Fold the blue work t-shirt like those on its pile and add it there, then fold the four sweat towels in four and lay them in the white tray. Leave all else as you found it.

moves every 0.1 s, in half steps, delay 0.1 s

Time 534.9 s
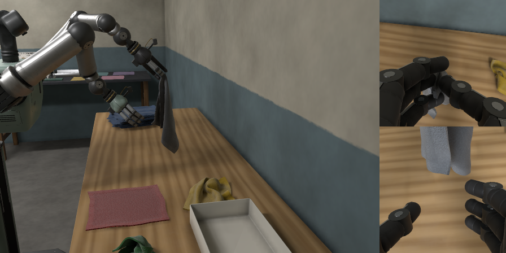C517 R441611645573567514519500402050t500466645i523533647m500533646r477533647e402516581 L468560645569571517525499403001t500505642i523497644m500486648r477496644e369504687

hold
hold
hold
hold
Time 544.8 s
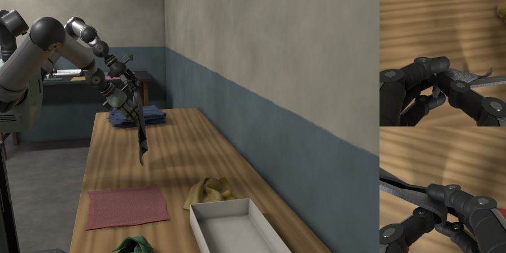C517 R441598613556576534553500415000t500491646i523493643m500508649r477496643e396512523 L434580662564577498496501400001t500504642i523498643m500485648r477498644e351511725

R482474483498500504500 L468530502499508503500
R484476486498500504500e477486486 L469528501499508503500
R486478490 L474524500499506503500
R489480490497500502500 L479520497501504502500
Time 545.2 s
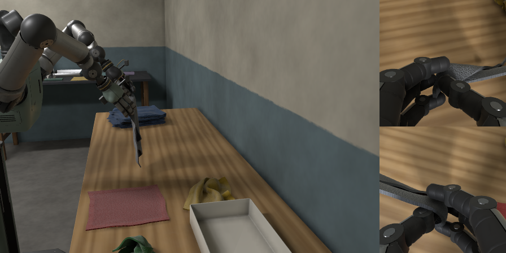C517 R438593610553578534553500415000t500492645i523493643m500509649r477496643e391510518 L428586662562578494490500401001t500504642i523498643m500485648r477498644e349515730

R490484492 L483516496501504502500
R494488494 L487512499
R495492496 L490510499500502500500
R496496498501498502500 L493506500e496498500
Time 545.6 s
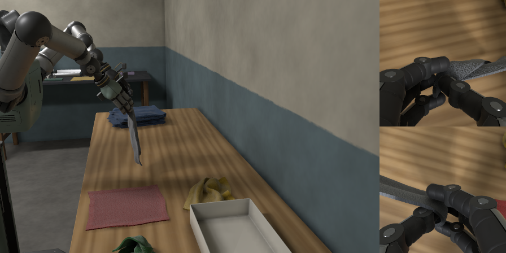C517 R436590609553578533553499415000t500492645i523493643m500508649r477496643e388508517 L425589662561579493488501401001t500504642i523498643m500485648r477498644e349516731

hold
R498500497500500500500
hold
R497500499
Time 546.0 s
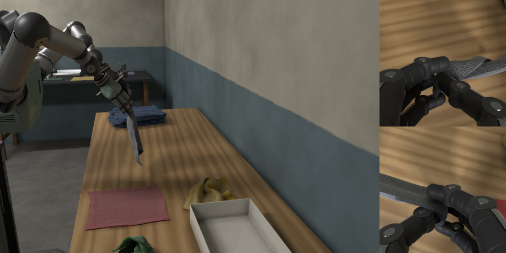C517 R436590608552579533554500416000t500492645i523493643m500508649r477496643e387509515 L424590662561579493487501401001t500504642i523498643m500485648r477498644e348516731

hold
hold
hold
hold
